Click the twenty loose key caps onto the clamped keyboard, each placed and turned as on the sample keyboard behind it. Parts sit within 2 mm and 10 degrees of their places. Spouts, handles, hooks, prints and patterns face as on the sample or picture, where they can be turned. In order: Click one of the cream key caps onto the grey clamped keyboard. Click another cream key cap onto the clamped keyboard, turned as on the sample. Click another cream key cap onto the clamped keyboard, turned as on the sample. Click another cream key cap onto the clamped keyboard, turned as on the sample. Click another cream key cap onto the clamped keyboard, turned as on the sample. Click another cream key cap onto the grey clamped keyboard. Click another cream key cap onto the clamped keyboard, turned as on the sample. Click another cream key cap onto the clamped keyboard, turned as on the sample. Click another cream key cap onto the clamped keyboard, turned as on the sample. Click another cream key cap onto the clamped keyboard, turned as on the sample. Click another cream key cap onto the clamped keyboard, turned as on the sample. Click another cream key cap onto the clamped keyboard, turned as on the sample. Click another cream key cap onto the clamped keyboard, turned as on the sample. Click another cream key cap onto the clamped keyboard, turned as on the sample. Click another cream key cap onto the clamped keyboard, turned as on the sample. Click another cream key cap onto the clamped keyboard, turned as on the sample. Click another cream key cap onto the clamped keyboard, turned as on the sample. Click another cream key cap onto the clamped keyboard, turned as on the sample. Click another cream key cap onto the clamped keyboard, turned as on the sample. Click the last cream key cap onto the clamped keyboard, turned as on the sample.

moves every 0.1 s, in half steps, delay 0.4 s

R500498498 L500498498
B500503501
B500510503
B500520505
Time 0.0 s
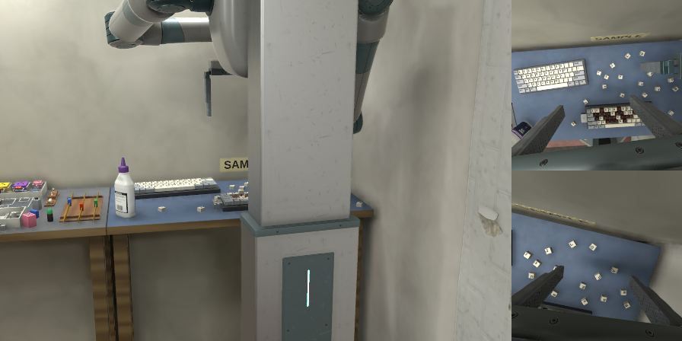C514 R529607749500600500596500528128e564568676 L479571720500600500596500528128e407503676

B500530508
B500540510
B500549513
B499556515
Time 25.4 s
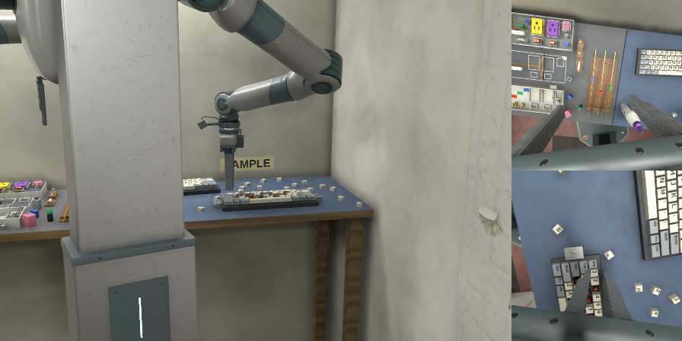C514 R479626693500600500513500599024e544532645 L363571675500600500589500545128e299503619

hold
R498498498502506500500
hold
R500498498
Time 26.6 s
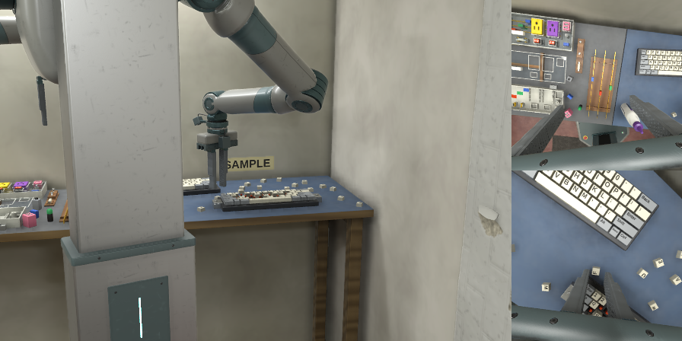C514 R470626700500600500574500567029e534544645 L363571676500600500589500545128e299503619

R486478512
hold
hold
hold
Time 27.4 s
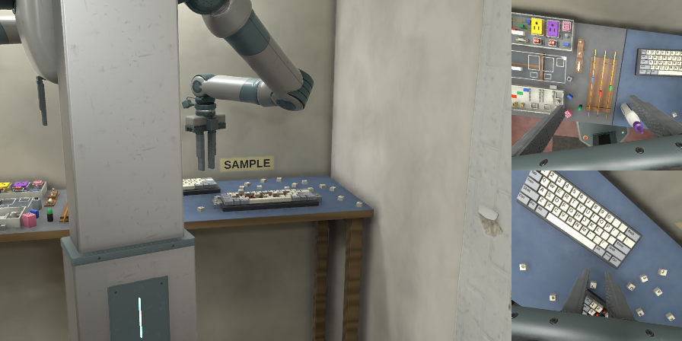C514 R461614710500600500574500567029e525544654 L363571676500600500589500545128e299503619

R518520478500498500500
R538544456
R550562438
R550560440500498500500
R536548452
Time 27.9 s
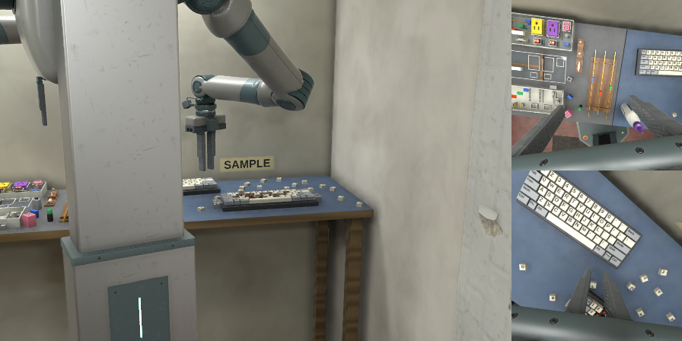C514 R461616709500600500574500567023e526544653 L363571676500600500589500545128e299503619

R520546474
R508550486
R502548494
R500536496
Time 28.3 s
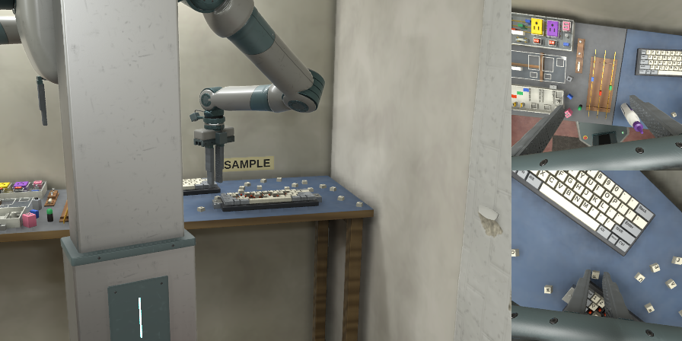C514 R469625700500600500573500568023e534544646 L363571675500600500589500545128e299503619

R500520498
hold
hold
hold
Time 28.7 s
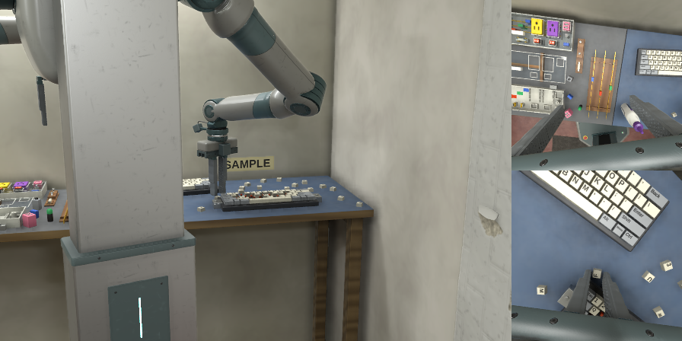C514 R470634698500600500573500569023e533546643 L363571676500600500589500545128e299503619

R498496498500500500488
hold
hold
hold
R500498498
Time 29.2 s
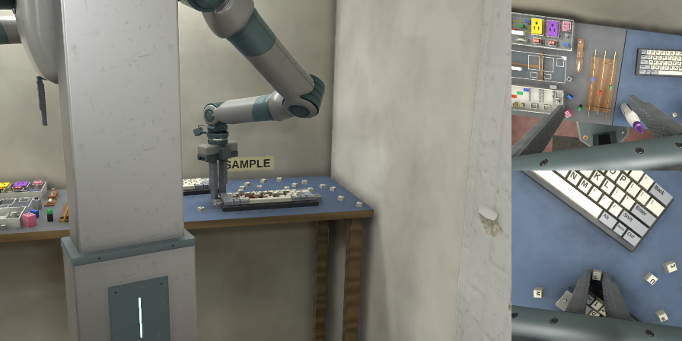C514 R470635698500600500573500568023e532547643 L363571676500600500589500545128e299503619

R500498498502500498494
hold
hold
R500498498500500500500
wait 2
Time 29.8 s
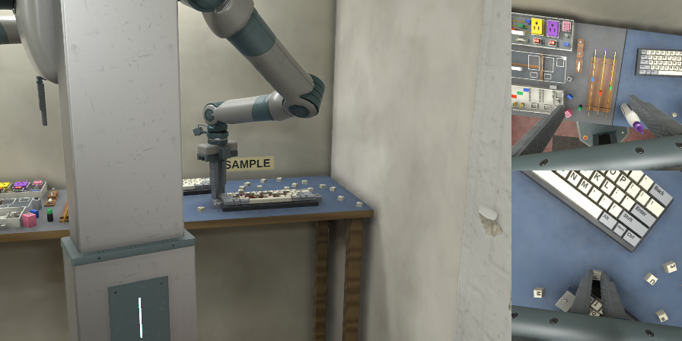C514 R470635699500600500573500568016e532547643 L363571676500600500589500545128e299503619

R500480498
R498462496
R498448496
R500448496500502500500
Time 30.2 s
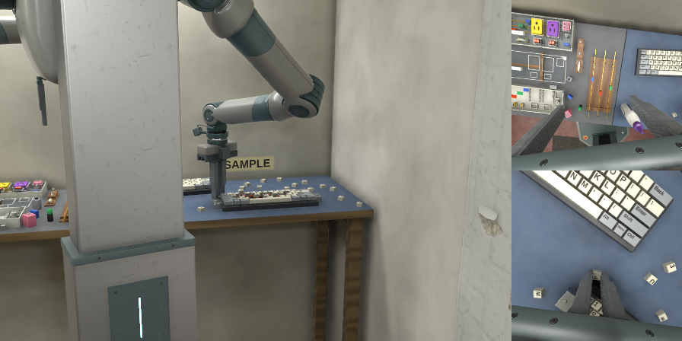C514 R470635699500600500573500569016e532547643 L363571676500600500589500545128e299503619

R506454496500512500500
R514462492500530500500
R528472484500562500500
R544478478500592500500
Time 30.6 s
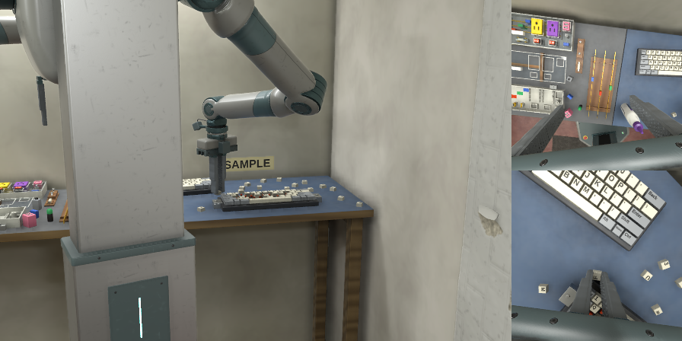C514 R470629698500600501573499568016e534545644 L363571676500600500589500545128e299503619

R556486472500614500500e528510448
R560490470500626500500
R560496468500630500500
R560498470500632500500
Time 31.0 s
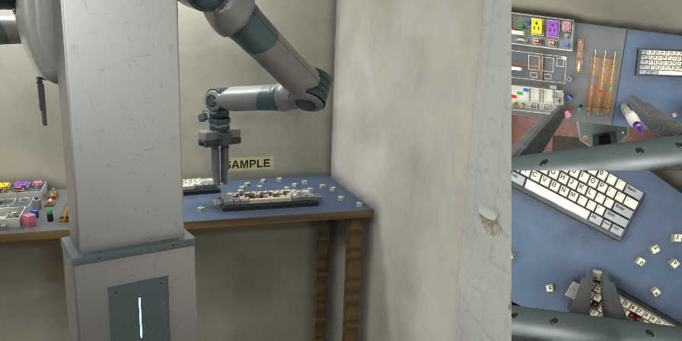C514 R473623697500600500586500550016e537543643 L363571676500600500589500545128e299503619

R560500470500630500500
R562502470500630500500
R560506470500628498500
R558510472500622498500
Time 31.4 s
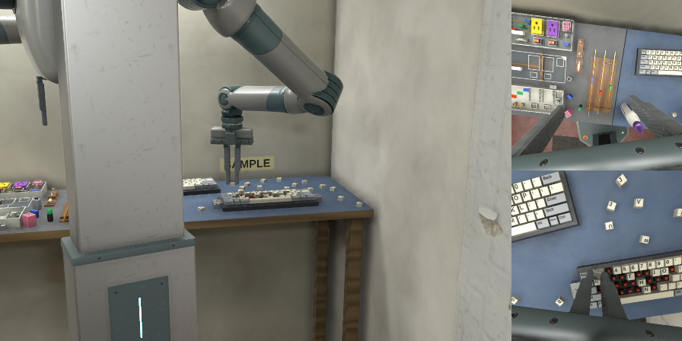C514 R483622692500600500598500480016e542544633 L363571676500600500589500545128e299503619

R546510476500598498500
R532510484500568500500
R516506490500538498500
hold
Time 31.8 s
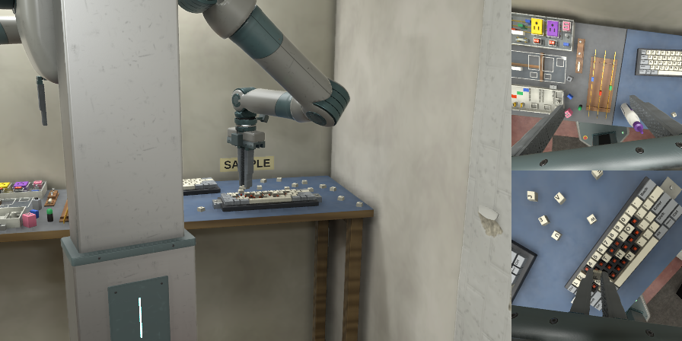C514 R494623688499600500557500418016e544549620 L363571676500600500589500545128e299503619

R500500496
R500498498
hold
hold
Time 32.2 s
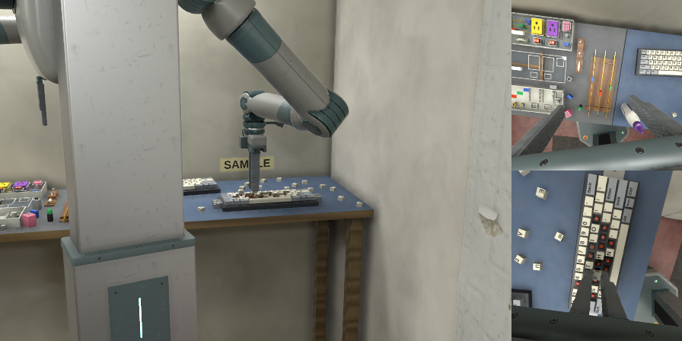C514 R499625685500600500521500402016e542554612 L363571676500600500589500545128e299503619

R498506498
R496516498
R496520498
R498520498
R498514498
R498508496
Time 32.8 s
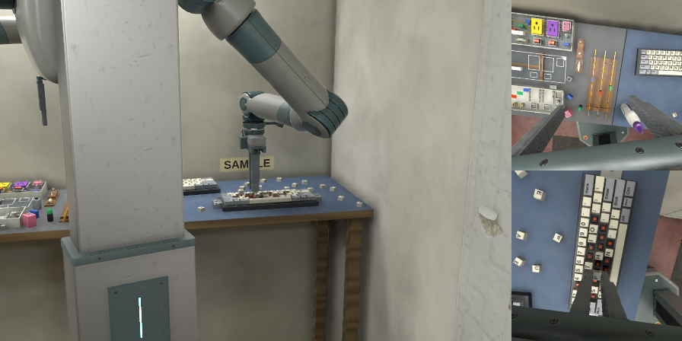C514 R499625685501600500520500402016e541555612 L363571676500600500589500545128e299503619

hold
R500500498500500502510
R500500498500500502505
hold
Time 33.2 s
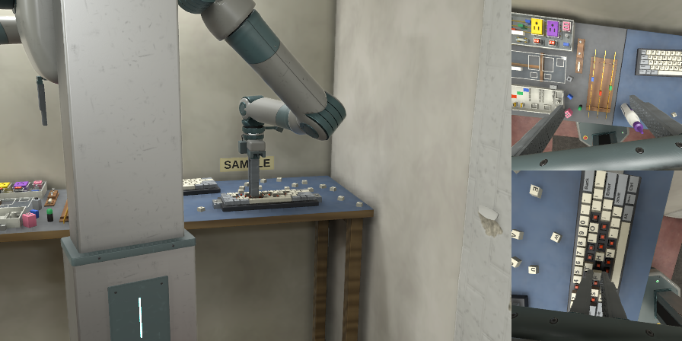C514 R499629685501600500520500402016e541556611 L363571676500600500589500545128e299503619

hold
hold
hold
R498492496
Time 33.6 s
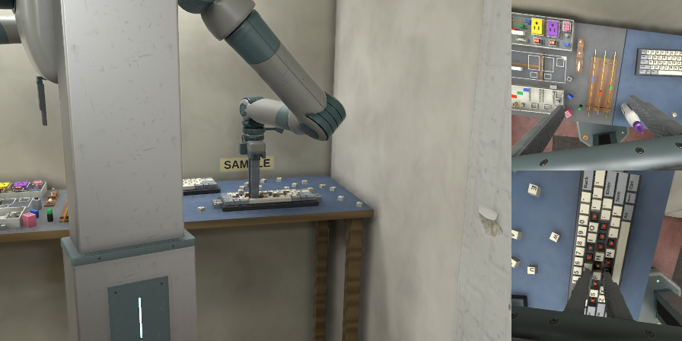C514 R499629685500600500520500402023e540556611 L363571675500600500589500545128e299503619

R500488494
R502486484
R504490472
R504502472
R502514482
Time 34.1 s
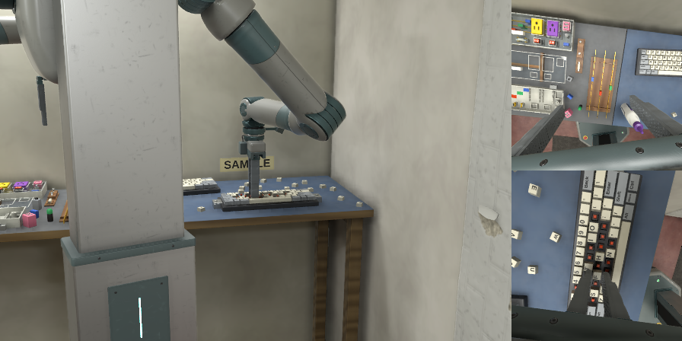C514 R499629685500600500520500402021e541556611 L363571676500600500589500545128e299503619

R500518492
R500518498
hold
hold
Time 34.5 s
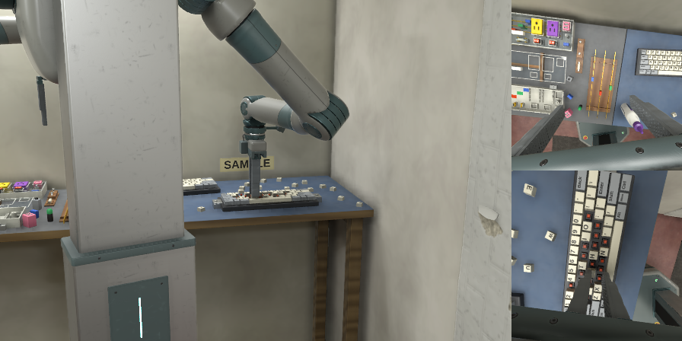C514 R499628682500600500520500402021e542555608 L363571676500600500589500545128e299503619

hold
R500494498
R500476500500500500511
R504466512502504500500
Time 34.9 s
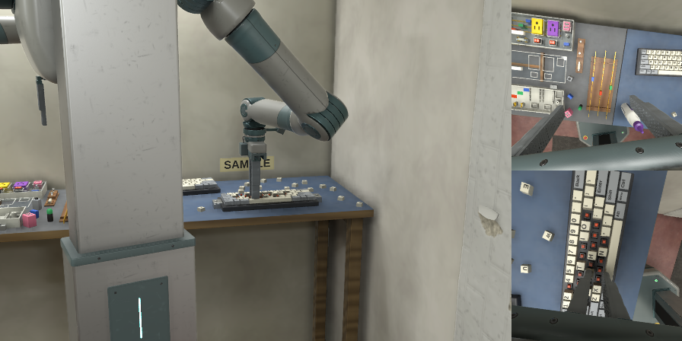C514 R499629682500600500520500402021e541556608 L363571675500600500589500545128e300503619

R510466530502510500500
R522476564500522500500
R532488596500532500500
R538498622500540500500
R540506624500540500500
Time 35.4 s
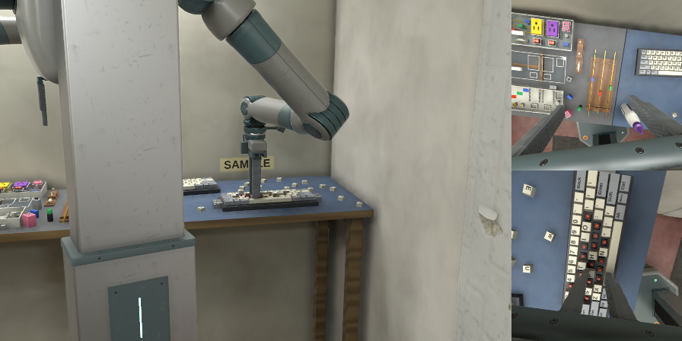C514 R500627683500600500520500402032e542555609 L363572676500600500589500545128e300503619

R532510600502534500500
R522512568502524498500
R512528534
R504542514
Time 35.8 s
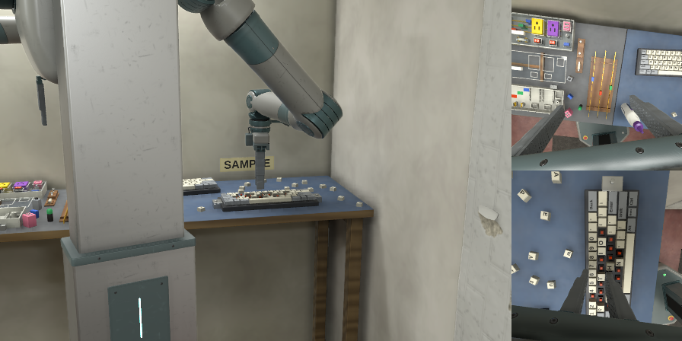C514 R504625697500600500504500400032e538556618 L363571675500600500589500545128e299503619

R500546502
R500536500
R500520500
hold
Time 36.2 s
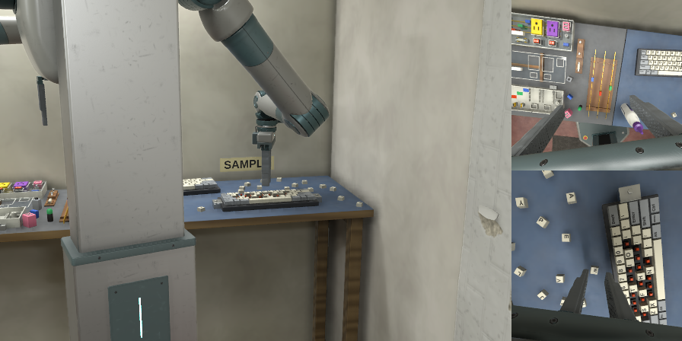C514 R509627711500600499487499401032e532557629 L363571676500600500589500545128e299503619

hold
hold
R500496496500500500479
hold
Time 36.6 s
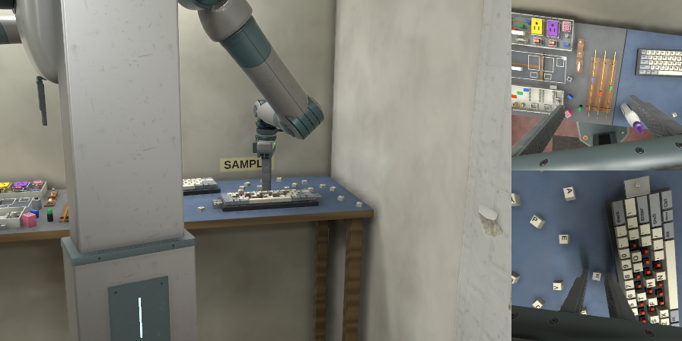C514 R509635712500600500487500401032e529559629 L363571676500600500589500545128e299503619

hold
hold
R498498498
R498498498502500500494
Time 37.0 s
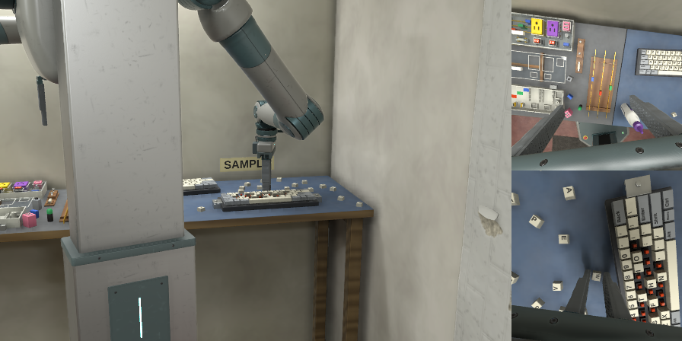C514 R509635712500600500487500401016e529559629 L363571676500600500589500545128e299503619

hold
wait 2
R500480498
R500462496
R500448498e516482508
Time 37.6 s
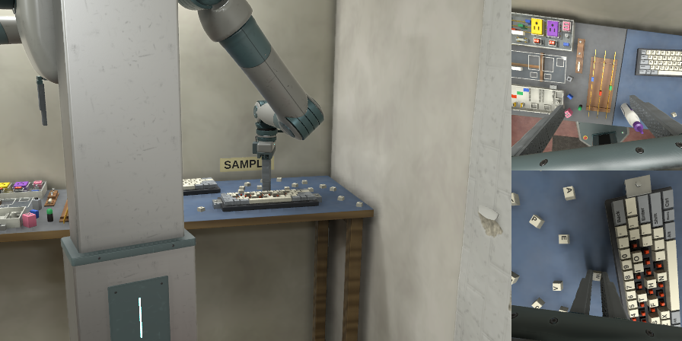C514 R509635712500600500487500401016e529559628 L363571676500600500589500545128e299503619

R498448496498498500500
R496454494498486500500
R492462490500468500500
R486470482500434500500
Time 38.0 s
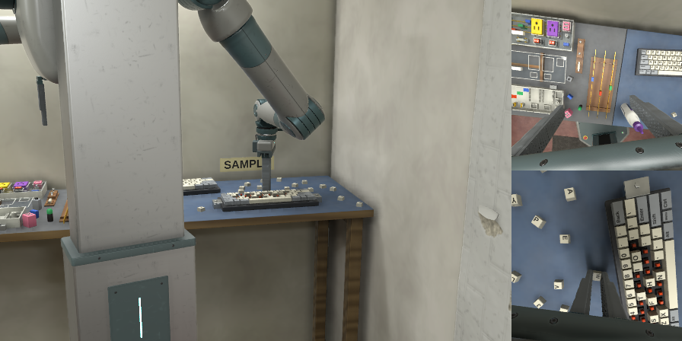C514 R509631712500600501487501401016e531558628 L363571676500600500589500545128e299503619

R480478474500402500500
R474486466500378500500
R470490464500368500500
R470494464498364500500
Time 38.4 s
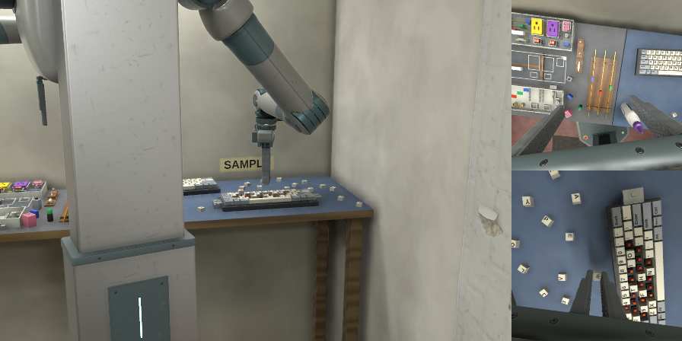C514 R508624711500600500498500400016e535554629 L363571676500600500589500545128e299503619

R468496464498362500500
R470498464498362500500
R470498464498362502500
R470498464498362502500
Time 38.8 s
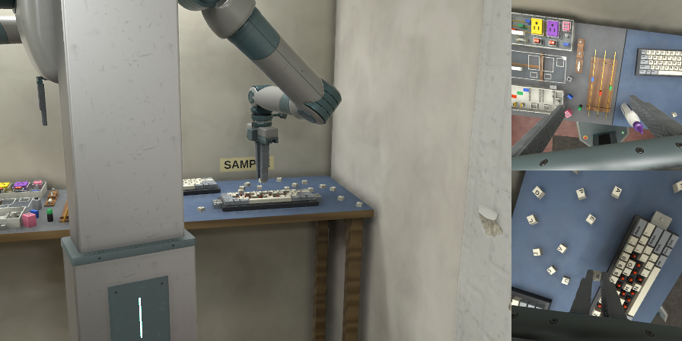C514 R504622706501600501563500422016e543545630 L363571676500600500589500545128e299503619

R470496464500360502500
R470496464500360500500
R470498464500360500500
R468498464500362500500
